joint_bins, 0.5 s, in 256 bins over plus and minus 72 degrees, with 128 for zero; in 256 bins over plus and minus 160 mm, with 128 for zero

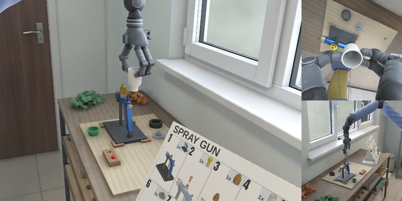R joints 130 21 -125 101 -67 31 -110, 769 -99 279, 0 -4 -100, 8 -100 4, 42, tips 0 -34 159, 15 31 160, -15 31 160. Torso joints 602. Camera 152 -1059 603, 55 76 -35, 82 -58 3

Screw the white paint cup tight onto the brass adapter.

132 119 129 127 134 132 92 46 128 128 128 128 128 128 128 128 128 129
